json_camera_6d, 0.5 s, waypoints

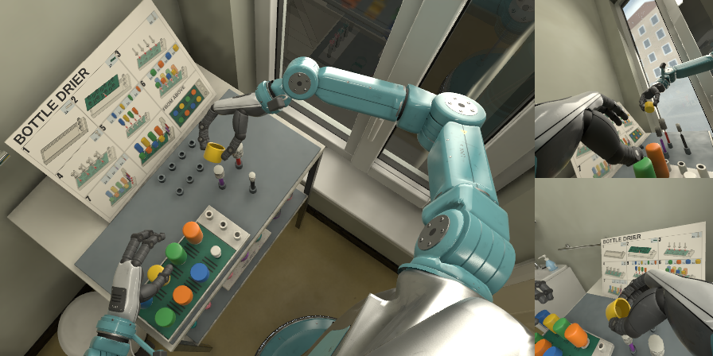R -103 -59 923, -37 88 30, -86 -45 26, 31, tips 16 25 124, 21 72 125, 4 70 125. L -198 144 861, 41 -41 82, 19 91 36, 55, tips 16 -12 125, 21 -82 126, 4 -81 125. Base. Camera 1035, 1 -36 -93
{"right": {"position": [-0.103, -0.059, 0.923], "rotation": [-0.366, 0.164, -0.916, -0.855, -0.448, 0.261], "gripper": 0.031, "thumb": [0.016, 0.025, 0.124], "index": [0.021, 0.072, 0.125], "middle": [0.004, 0.070, 0.125]}, "left": {"position": [-0.198, 0.144, 0.861], "rotation": [0.892, -0.008, -0.451, 0.191, 0.912, 0.362], "gripper": 0.055, "thumb": [0.016, -0.012, 0.125], "index": [0.021, -0.082, 0.126], "middle": [0.004, -0.081, 0.125]}, "base": [0.000, 0.000, 0.000]}

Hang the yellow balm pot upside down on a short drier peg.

{"right": {"position": [-0.195, 0.019, 0.864], "rotation": [-0.266, -0.297, -0.917, -0.803, -0.458, 0.381], "gripper": 0.016, "thumb": [0.016, 0.032, 0.123], "index": [0.020, 0.066, 0.124], "middle": [0.005, 0.069, 0.125]}, "left": {"position": [-0.248, 0.119, 0.834], "rotation": [0.777, 0.182, -0.603, 0.313, 0.719, 0.621], "gripper": 0.055, "thumb": [0.016, -0.012, 0.125], "index": [0.021, -0.082, 0.126], "middle": [0.004, -0.081, 0.125]}, "base": [0.000, 0.000, 0.000]}
